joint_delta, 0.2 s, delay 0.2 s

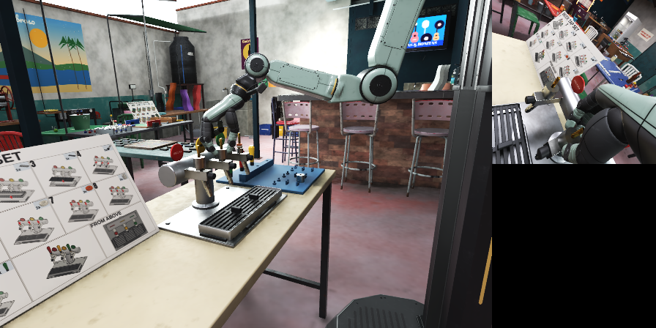R joints -13 8 99 10 -72 -16, 600 174 977, 0 0 -100, 87 49 0, 22, tips 18 33 149, 31 75 150, 8 74 150, -14 52 67. Torso joints 824. Base. Camera 260 948 1149, 31 -92 -25, -95 -31 -4

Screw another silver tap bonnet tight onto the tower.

R480492513454510581485t507529490i497486495m499488495r500500500 B500500500
